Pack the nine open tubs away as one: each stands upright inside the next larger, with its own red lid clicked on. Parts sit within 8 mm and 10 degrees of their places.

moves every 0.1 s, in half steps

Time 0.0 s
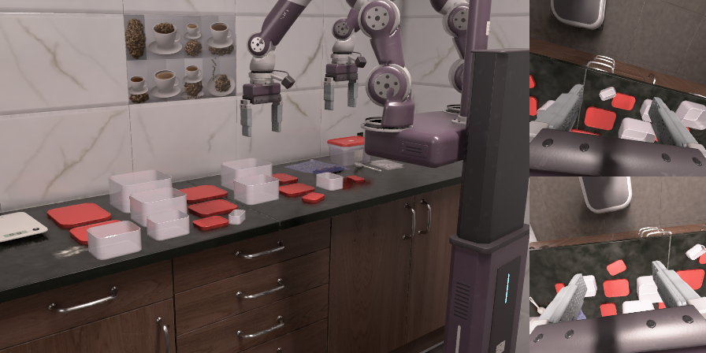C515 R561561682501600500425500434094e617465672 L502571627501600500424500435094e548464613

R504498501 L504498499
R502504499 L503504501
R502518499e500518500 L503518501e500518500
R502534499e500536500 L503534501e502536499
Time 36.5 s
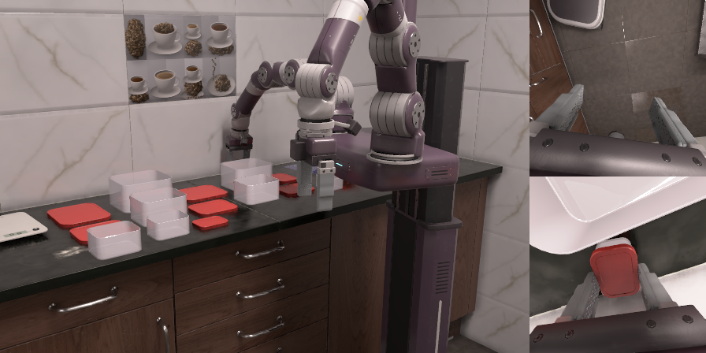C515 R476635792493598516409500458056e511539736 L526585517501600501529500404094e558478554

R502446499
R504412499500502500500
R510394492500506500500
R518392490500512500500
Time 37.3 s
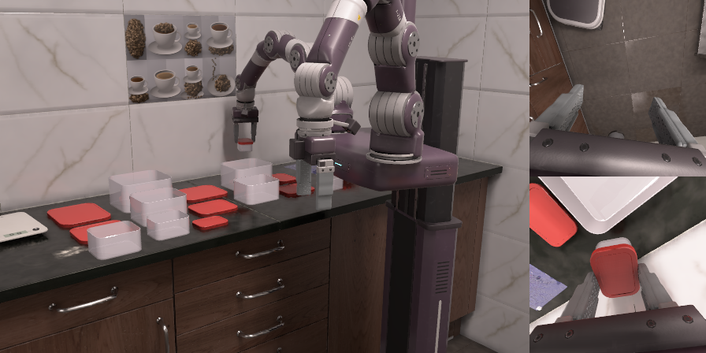C515 R484608789497598517401500485056e516514729 L526585518501600500529500404094e558478554

R543498478500540500500
R543500478500540500500
R543500478497538499500
R543500478499538498500
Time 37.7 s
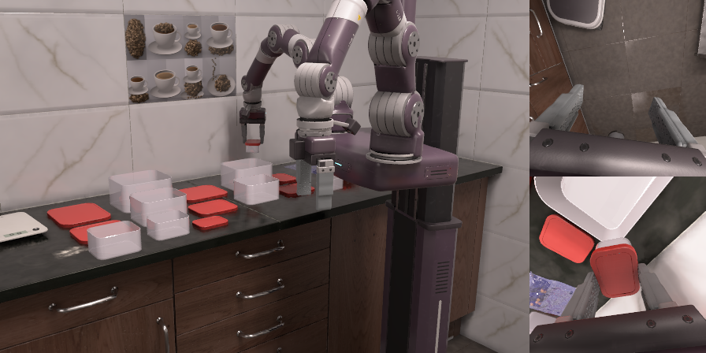C515 R493608785502598517401500513056e519510727 L526585518501600500529500404094e558478554

R543500478500540500500
R543500478500540500500
R543500478500538500500
R541500479500538500500
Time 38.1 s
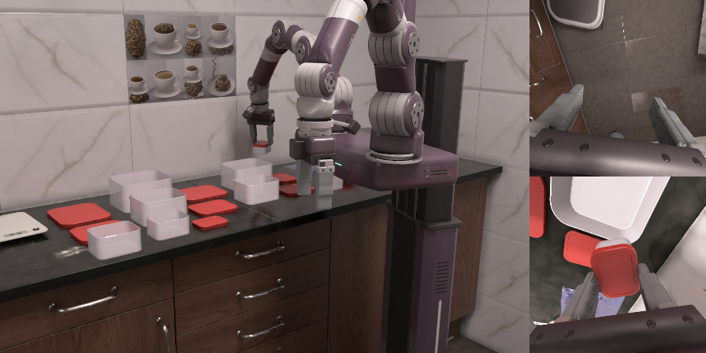C515 R502609781507598516409500541056e522506726 L526585518501600500529500404094e558478554

R541500479498538501500
R541500479497538499500
R543502478499538498500
R543502478500540500500
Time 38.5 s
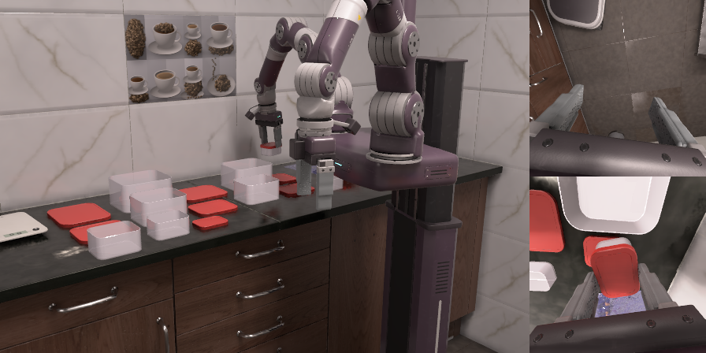C515 R511610776512598513424500565056e525504725 L526585518501600500529500404094e558478554

R541500477500540500500
R541500477500538500500
R541500479500538500500
R541500479500538500500
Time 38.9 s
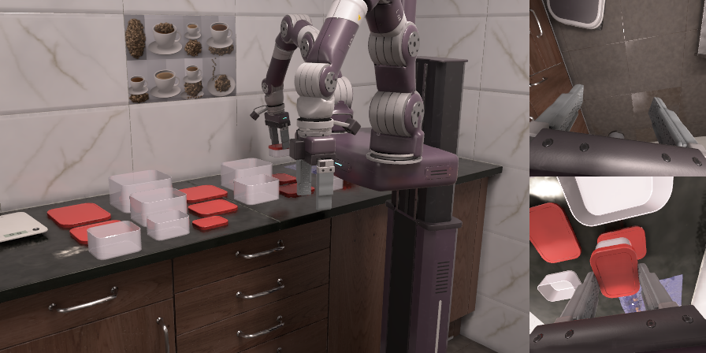C515 R519610772514599509446500584056e529502724 L526585518501600501529500404094e558478554

R541500479499538498500
R541502477499538498500
R541502477500540500500
R541500477500540500500
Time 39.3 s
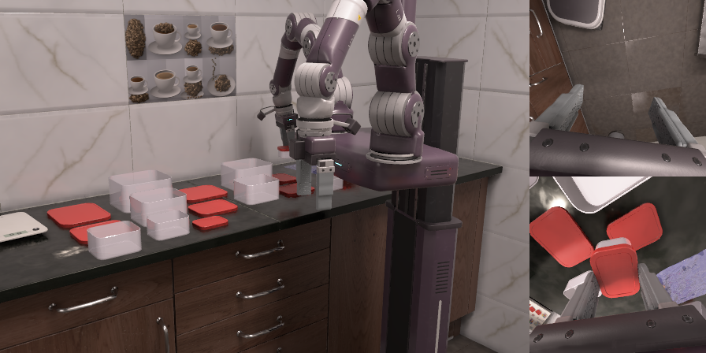C515 R527611768517598505472500596056e533501723 L526585518501600501529500404094e558478554

R541500477500538500500
R541500479500538500500
R541502477500538500500
R539500480500538500500
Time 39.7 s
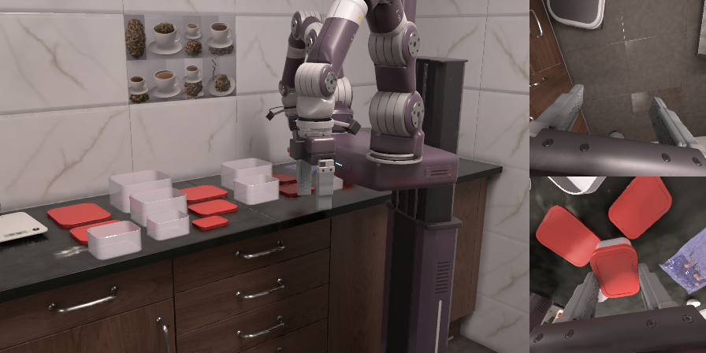C515 R535611764517599501496500600056e537499723 L526585518501600501529500404094e558478554

R539502478500538500500
R541502477497538499500
R541502477499540498500
R539502478500540500500
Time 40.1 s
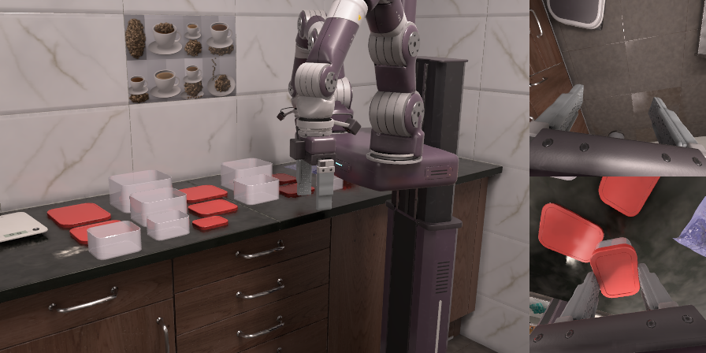C515 R544612759517598495529500596056e542498723 L526585518501600501529500404094e558478554

R539504478500538500500
R539504478500538500500
R539504480500538500500
R539506478500538500500
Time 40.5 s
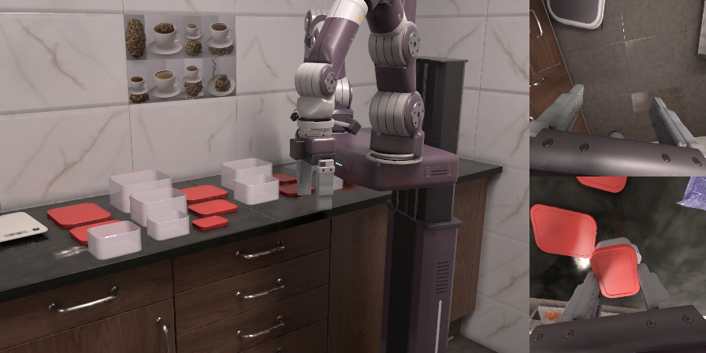C515 R552613755514599490554501584056e547498722 L526585518501600501529500404094e558478554

R539510478499538498500
R537512478499538498500
R534514482500534500500
R528516484500530500500
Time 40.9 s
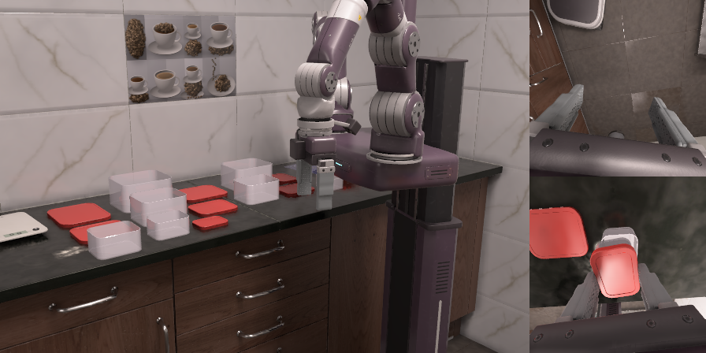C515 R559616751511599487573501569056e553499723 L526585518501600501529500404094e558478554

R521520488500522500500
R514520491500514500500
R507512495
hold
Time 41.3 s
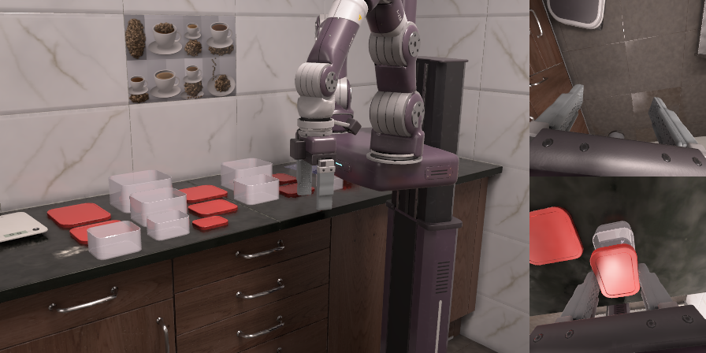C515 R562620749510598486580501560056e555502724 L527585518501600501529500404094e558478554

hold
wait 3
R498500501
hold
hold
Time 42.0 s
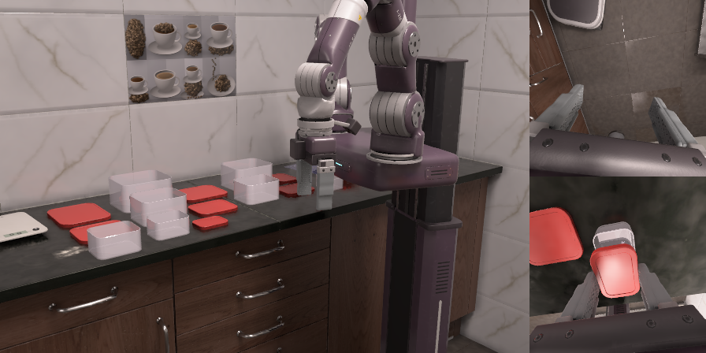C515 R562620749510598486580501560056e555502725 L526585518501600501529500404094e558478554

hold
R501508497499502498500
R501520497
R502536499
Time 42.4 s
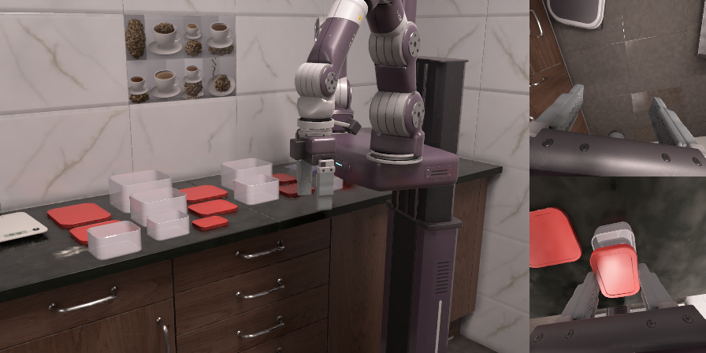C515 R562623749510598485581501559056e555504726 L526585517501600501529500404094e558478554

R500546500
R500540500
R500524500
R499510498
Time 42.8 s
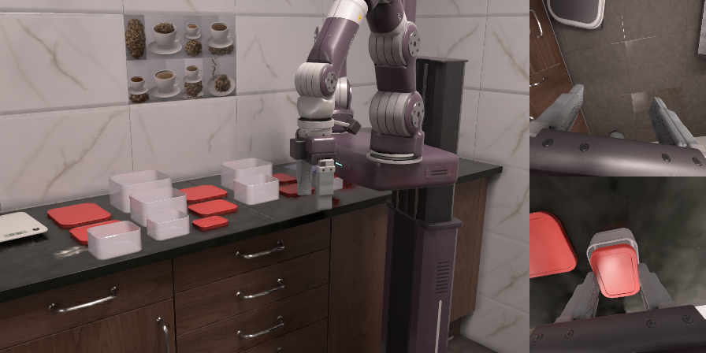C515 R562630749510598485581501559056e555510730 L526585518501600501529500404094e558478554

hold
hold
hold
R500500500
R502502499497498499513
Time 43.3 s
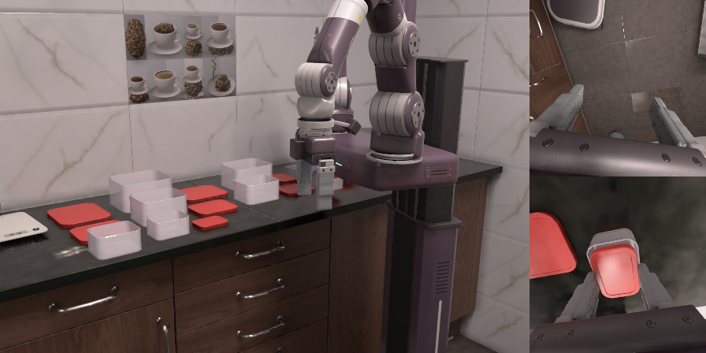C515 R562631749510598485580500559058e555510730 L526585518501600501529500404094e558478554

hold
R499500498500500500500
R499498498
R499496498
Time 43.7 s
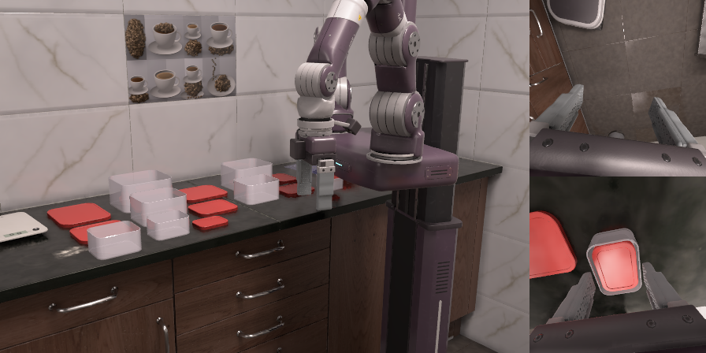C515 R562631749511598485580501560069e555511730 L526585518501600501529500404094e558478554

R492482496500498500500
R478468493500492500500
R455462482503486501500
R433466473503480501514
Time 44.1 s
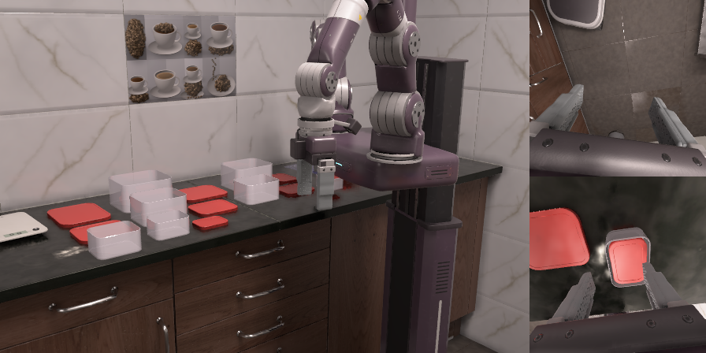C515 R556625747512598487576500565069e552506727 L527585518501600500529500404094e558478554

R415472464501474502500
R405478459501470504500
R403484454501468504500e436474470 Le500502500
R404488449501468504500
